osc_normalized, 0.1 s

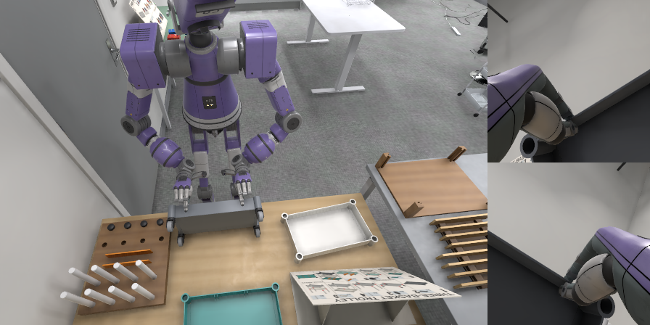R 386 -125 166, 93 0 -37, 37 0 93, 0, tips 15 42 124, 16 56 126, 6 44 73, -10 40 65. L 386 93 168, 93 -1 -36, -36 0 -93, 0, tips 14 -41 124, 17 -54 126, 7 -43 69, -10 -41 61. Base. Camera 851 45 989, -63 7 -77, 12 99 0

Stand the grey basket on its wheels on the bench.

[0.049, -0.004, 0.005, -0.004, 0.068, -0.004, 1.00, 0.000, 0.000, 0.000, 0.000, 0.000, 0.000, 0.000, 0.000, -0.007, 0.000, 0.000, -0.010, 0.050, 0.006, 0.002, -0.003, 0.073, 0.011, 1.00, 0.000, 0.000, 0.000, 0.000, 0.000, 0.000, 0.000, 0.000, 0.000, 0.000, 0.000, 0.000, 0.000, 0.000, 0.000]
